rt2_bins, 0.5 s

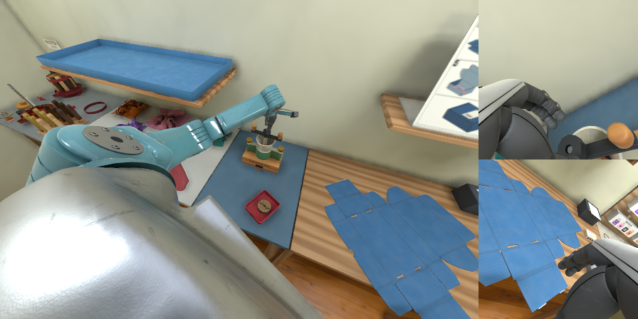R 384 -398 155, 0 0 -100, 100 0 0, 96, tips 15 -12 123, 21 106 124, 4 106 125. L 575 388 235, 0 0 -100, -76 -65 0, 47, tips 14 -17 124, 24 -80 125, 6 -79 126. Base. Head 47 50. Camera 81 56 698, 44 47 -77, 73 -68 0

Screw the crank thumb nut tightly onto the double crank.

0 128 128 128 128 128 128 0 128 128 128 128 128 128 128 128 128 123 126 120 129 128 151 122 128 129 128 128 128 128 128 128 128 128 128 128 128 128
